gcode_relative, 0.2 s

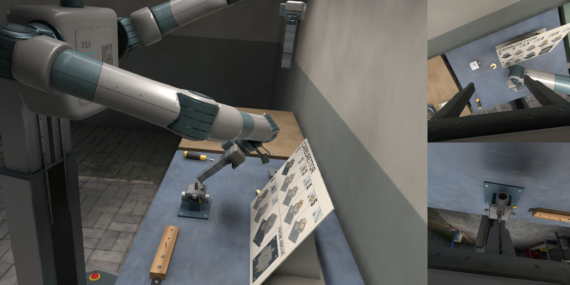R 437 85 122, -69 -15 -71, 21 -98 0, 3. L 651 208 501, 0 0 -100, 0 -100 0, 128. Base. Camera 743 -910 660, -25 90 -37, 96 29 6

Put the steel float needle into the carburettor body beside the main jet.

T1 G91 G1 X-0.4 Y0.1 Z-3.0 A0.0 B0.0 C0.0 S0.0
